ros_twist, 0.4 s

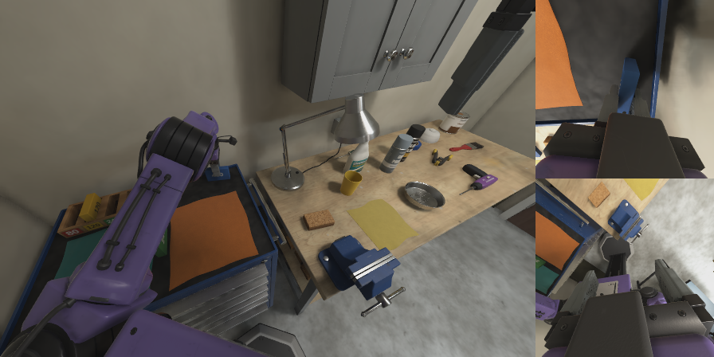R 383 -182 1444, 0 0 -100, 0 -100 0, 94. L 613 374 1009, 0 0 -100, 92 40 0, 23. Base. Head 15 45. Camera 128 21 1524, 68 18 -71, 26 -97 0

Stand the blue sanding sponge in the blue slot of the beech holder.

right_twist: {linear: {x: 0.000, y: 0.000, z: 0.000}, angular: {x: 0.00, y: 0.00, z: 0.00}}
right_gripper: {position: 0.094}
left_twist: {linear: {x: 0.000, y: 0.002, z: 0.089}, angular: {x: 0.00, y: 0.00, z: 0.00}}
left_gripper: {position: 0.000}
cmd_vel: {linear: {x: 0.000, y: 0.000}, angular: {z: 0.000}}
head: {pan: 0.00, tilt: 0.00}
